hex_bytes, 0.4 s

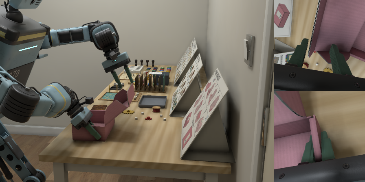R -157 508 1290, 65 75 -7, -11 0 -99, 9. L -48 318 1427, 41 91 -4, -90 41 10, 44. Base. Camera 533, 0 24 97, 100 0 0

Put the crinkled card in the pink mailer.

800800800800800800FFF7FA81D6557BC80580699A800800800
